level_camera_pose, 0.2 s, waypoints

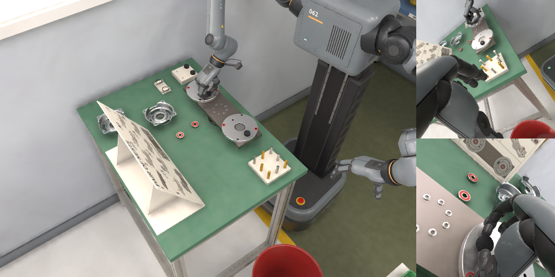R -29 1062 1086, -1 100 0, -82 -1 -58, 10, tips 17 27 108, 25 62 109, 6 45 63, -14 43 56. L 405 882 536, 0 100 0, 68 0 -73, 96, tips 17 13 122, 29 -106 123, 6 -107 125, -18 -107 121. Base. Camera 1124, -2 78 62, 100 3 0
R493765521499600500418499442010t500500500i500500500m500500500r500500500 L601721384500600500568500427096t500500500i500500500m500500500r500500500 B500500500

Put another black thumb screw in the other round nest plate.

R493766521499600501418500442000t501505498i499492496m500499501r500499500
